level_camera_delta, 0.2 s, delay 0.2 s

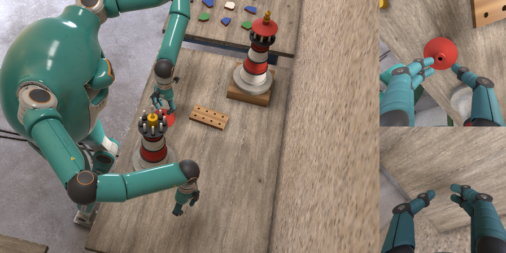R 45 1371 641, 0 100 0, 57 0 82, 30, tips 0 -24 145, 12 23 146, -12 23 147. L -40 1425 1095, 0 100 0, 73 0 -69, 34, tips 0 26 145, 12 -25 147, -12 -25 147. Base. Camera 1504, 4 82 58, 100 -4 0

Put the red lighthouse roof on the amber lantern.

R500500500500500500499t500500500i500500500m500500500 L496520505500500500501t500500500i500500500m500500500 B500500500
